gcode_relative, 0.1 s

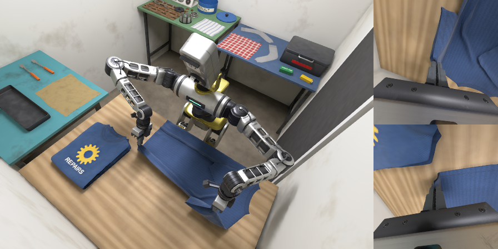R 392 -159 879, 30 0 -95, -95 0 -30, 4. L 472 355 942, 25 0 -97, -97 -1 -25, 2. Base. Camera 771 313 1841, -53 -28 -80, -56 83 8

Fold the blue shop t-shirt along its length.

T1 G91 G1 X3.3 Y-0.3 Z0.0 A0.0 B0.0 C0.0 S6.1
T2 G91 G1 X0.0 Y0.0 Z0.0 A0.0 B0.0 C0.0 S5.2
M100 (base) -3.1 0.0 0.0
